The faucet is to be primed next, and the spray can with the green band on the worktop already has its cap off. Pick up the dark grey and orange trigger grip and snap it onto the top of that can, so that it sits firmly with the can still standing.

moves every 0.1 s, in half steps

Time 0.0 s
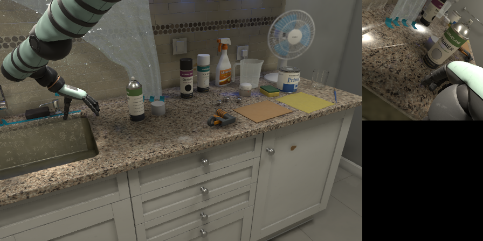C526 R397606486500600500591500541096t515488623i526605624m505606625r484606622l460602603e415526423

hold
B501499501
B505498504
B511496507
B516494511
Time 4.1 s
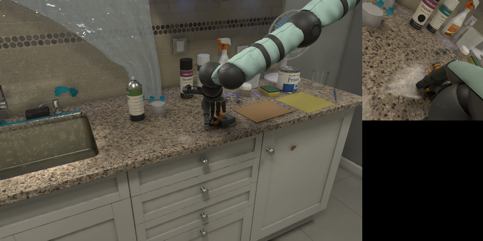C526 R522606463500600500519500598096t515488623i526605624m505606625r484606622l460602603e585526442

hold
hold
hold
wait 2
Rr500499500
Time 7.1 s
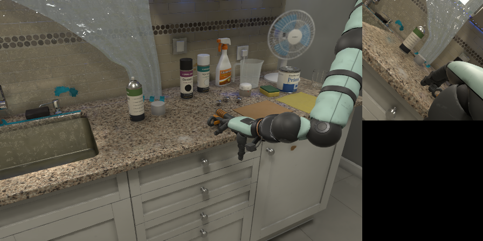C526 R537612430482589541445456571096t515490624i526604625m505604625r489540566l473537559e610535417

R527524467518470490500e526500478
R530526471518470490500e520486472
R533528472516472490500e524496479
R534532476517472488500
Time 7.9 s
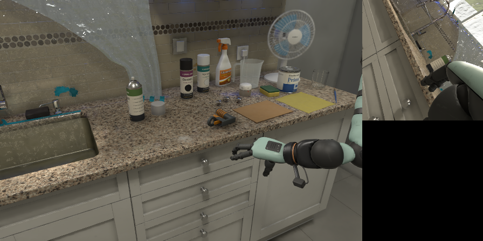C526 R552626419477581554414457528096t515490624i526604625m505604625r489540566l473537559e624539411

R546540480516472484500
R550542480516472484500
R554542479514472485500
R559544482514472485500
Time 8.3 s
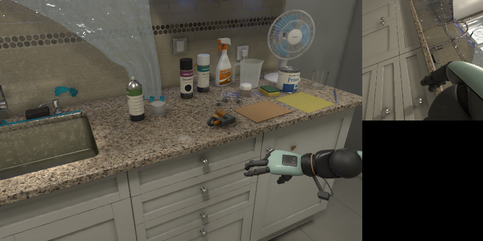C526 R564635415474577558406465503096t515490624i526604625m505604625r489540566l473537559e632541409

R566544482514472485500
R571544486514472487500
R578542486513470487500
R586542491512470485500
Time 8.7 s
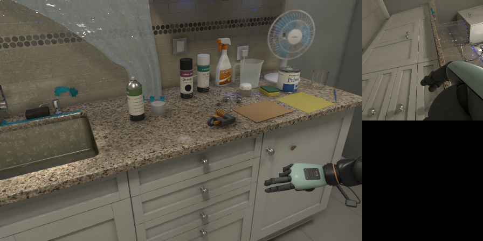C526 R580644412468573560405476478096t515490624i526604625m505604625r489540566l473537559e644544407

R592536498511470488500
R597530507507470491500
R600518520504470494500
R596504532503470497500
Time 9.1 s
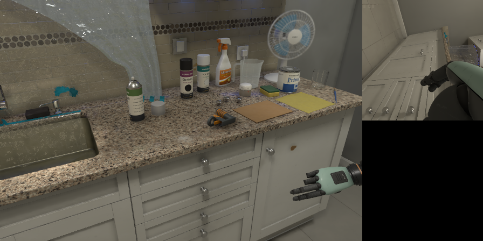C526 R601649415458572555412483455096t515490624i526604625m505604625r489540566l473537559e661543405

R582484552501470502500
R561462566497468510500
R532442574494470513500
R506428572490472514500
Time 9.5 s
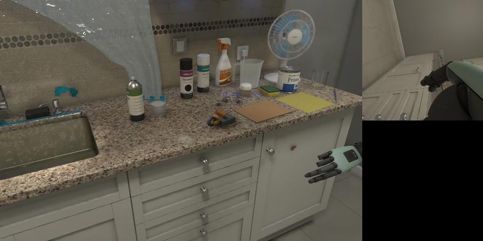C526 R612639429442570541427476437096t515490624i526604625m505604625r489540566l473537559e685541408

R485420560489474512500
R472418554491474511500
R463416547493474511500
R458416544496474508500
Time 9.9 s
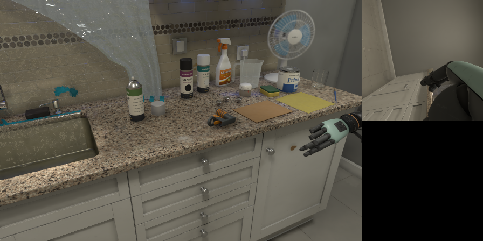C526 R606623438431568525441467426096t515490624i526604625m505604625r489540566l473537559e699544417

R454422544499476504500
R450428545501478504500
R446436551504482501500
R440444559509486497500
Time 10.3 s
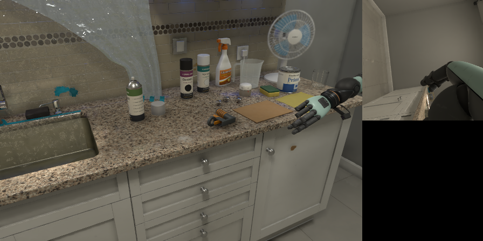C526 R595607448427566514455467417096t515490624i526604625m505604625r489540566l473537559e701553432

R436458566513492494500
R434472573512498492500
R432484574509502490500
R429492575509506489500
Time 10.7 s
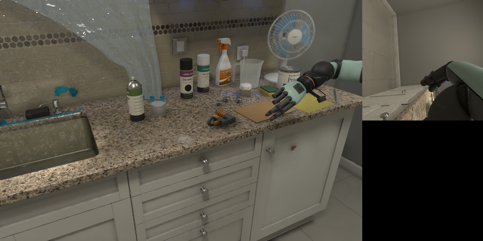C526 R581600464430570518456477413096t515490624i526604625m505604625r489540566l473537559e690565448

R428498574508510487500
R427502570506514485500
R423506565501516485500
R419508560499518484500
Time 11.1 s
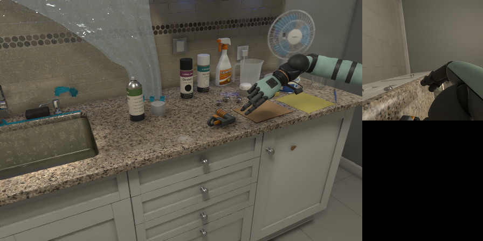C526 R562601481442577527444487418096t515490624i526604625m505604625r489540566l473537559e675572464

R419510547497520484500
R425514534494518483500
R444514521495514485500
R463508511497510491500
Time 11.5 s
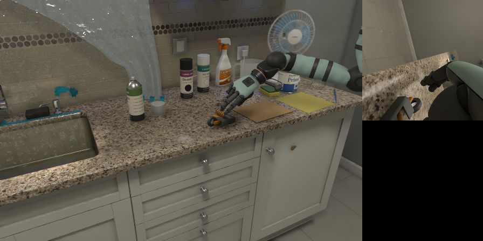C526 R549604488455584531433491426096t515490624i526604625m505604625r489540566l473537559e660574475

R485506501
R494500502499502498500
hold
hold
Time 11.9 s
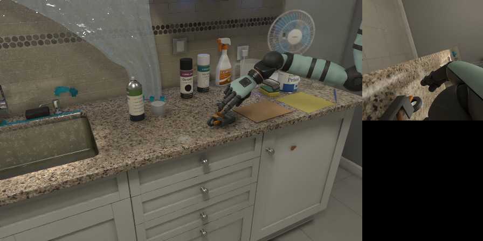C526 R547605489458585531431492428096t515490624i526604625m505604625r489540566l473537559e657574477

R504514499
R504528501
R504538501
R503542501501500502500
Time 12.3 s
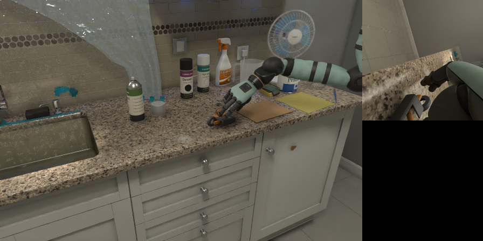C526 R547611489457585531432492428096t515490624i526604625m505604625r489540566l473537559e659574475

R503542501
R503538501t500502501i500499500m500498500
R500530500t500505501m500499500
R502520499t500510502i500497501m500496500r500500498l500500499
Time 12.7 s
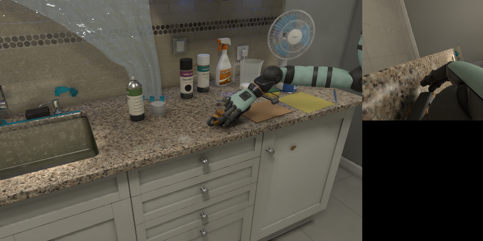C526 R548619489457585531432492427095t515493624i526602625m505603625r489540566l473537559e661574474

R500508500t500501500i500499500m500499500r500500499l500500501
R500502500i500499500r500500501l500500501
Rr500500501
Rt500499500i500504499m500498500
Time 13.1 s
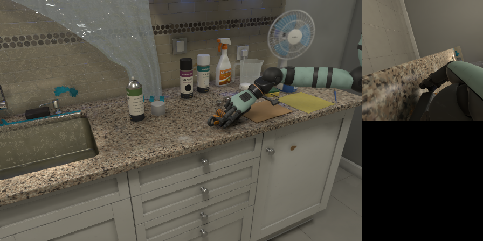C526 R548619489457585531432492428091t515493624i525597627m505601625r489540566l473537560e662574474

Rt500503500i500501499m500494500
Rt500507500i500497499m500491500
Rt500509499i499492499m500490500
Rt500510499i499491499m500489500
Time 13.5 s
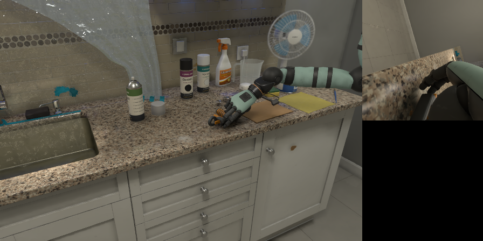C526 R548619489457585531432492428079t515499624i525594626m505594625r489540566l473537560e662574474

Rt500498500i499491500m500501500
Rt500503501i500501500m500499500
Rt500518501i500497501m500493500r500500499l500500498
Rt501533498i499490500m500485499r500500497
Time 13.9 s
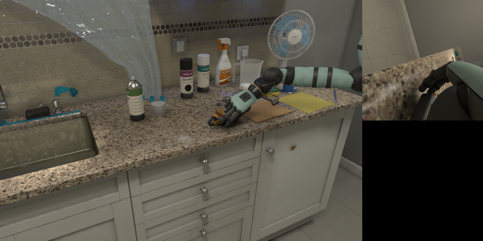C526 R548619489457585531432492428073t515503625i524587626m505595626r489540565l473537559e662574474

Rt502540494i499483499m500479497l500500497
Rt501535495m500476497r500500497
Rt501534493i499491498m500468495r500500497l500500498
Rt501534494i500494499m500465495l500500498
Rm500467495r500500497l500500498
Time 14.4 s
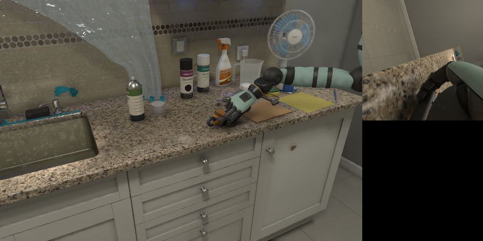C526 R548619489457585531432492428061t516508625i523571624m505598625r489540561l473537555e662574474

Rt501531495i500499500m500473497l500500498
R498498501t500526496i501503501m500475498r500501497l500501498
R496486499498500501500t500524497i501505501m500476498l500501498
R490470497494500502500t500522497m500477498r500501498l500501498
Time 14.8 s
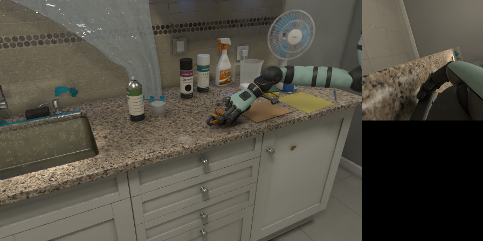C526 R547617488457585530432491428063t515508625i523574625m505598625r488541557l473538553e661574475

R483452500490506501500t500521497r500501499
R475442502485512499500i500501500m500476498r500501499l500501499
R470442504478518499500t500524497i500498499m500471496r500501499
R465448508475522500500t501527496i500497499m500470496r500501499l500501499
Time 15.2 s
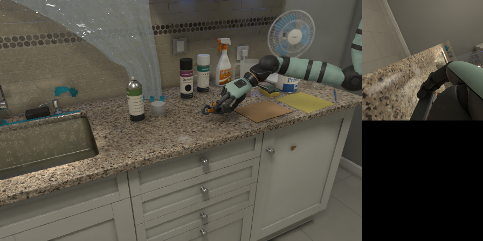C526 R541605489459589523424481437063t515507624i523574625m505597625r488542556l472539551e655574477

R463456509475524500500t501530496i500496500m500470496l500501499
R463462509475524500500t501531495i500497500m500470496
R465468508475522502500
R463470509475522502500t501530496i500499500m500475498
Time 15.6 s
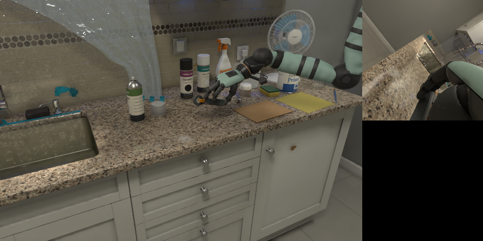C526 R534598490462591513416472454062t515507624i523572625m505597625r488543556l472540551e649573481

R465470508473522503500t501528496i500501500m500476498
R463470509473522503500t501526497i500502500m500477498
R465474508473522501500t500523497m500477498
R463472509473522503500t500522498i501502500m500478498
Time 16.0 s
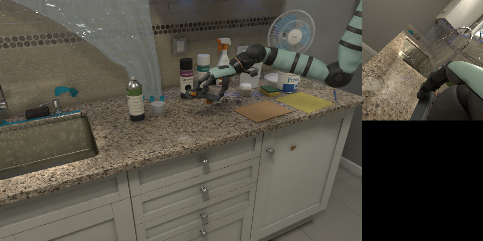C526 R526592491462593501410463476063t515508624i523574625m505598625r488543556l472540551e643572483

R463472511473522503500t500521498
R463472511473522503500t500522498m500475498
R463474511473520503500t501526497i500499500m500472497
R465474510473520503500t501531496i500496500m500470496
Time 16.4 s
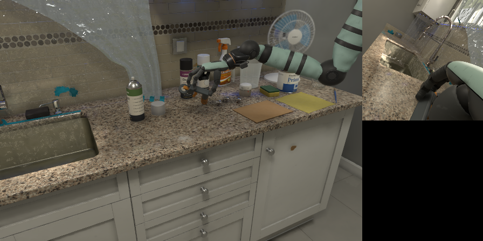C526 R517585493459590486409459502064t515507624i523574625m505597625r488543556l472540551e638571485

R463474511474520505500t502535494i500494499m500469495
R463474511472520505500t502537493i500494499m500467494
R464474512472522503500t502535494i500497500m500470496
R464474512472522503500t502533494i500501500m500472496
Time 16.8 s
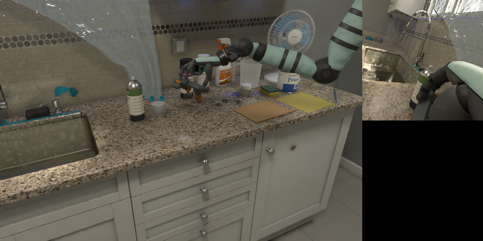C526 R509579495454585474412460526061t515508624i523570625m505597625r488543556l472540551e633569486

R466476512472520505500t501530495i501503500m500474497
R465476514474520505500t501525497i501505501m500476498
R465474514474520505500t500520498i501506501m500477498
R467474514472520505500t500518499m500478499
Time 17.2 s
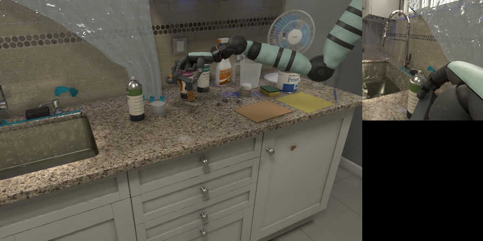C526 R500574498446576464419464547064t515508624i523576625m505598625r488543556l472540551e628567487

R468476517472520505500t500516499m500479499
R466476518472518505500t501521498i500498500m500474497
R466476518473518507500t502534495i500492499m500470496
R468478517473520507500t502537494i499491499m500469495
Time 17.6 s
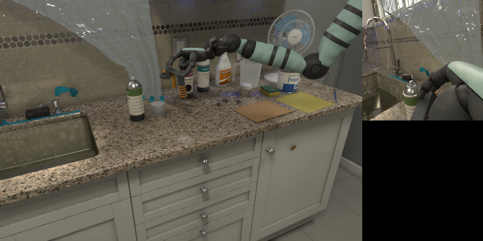C526 R493568502437565457429473565062t515507624i523572625m505597625r488543556l472540551e623565488

R470478517472520505500t502537493m500468495
R470478519472520505500i500498499m500470495
R473478520475518507500t502534494i500501500m500472497
R478484516479516505500t501530495i500503500m500474497
